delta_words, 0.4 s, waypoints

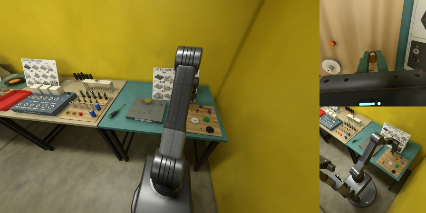R 247 630 686, 0 100 0, 11 0 99, 17. Base. Head 8 43. Camera 1527, 0 69 72, 100 0 0

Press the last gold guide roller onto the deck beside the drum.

R left 158 up 29 away 11 tipaway 0 close 17 B500500500
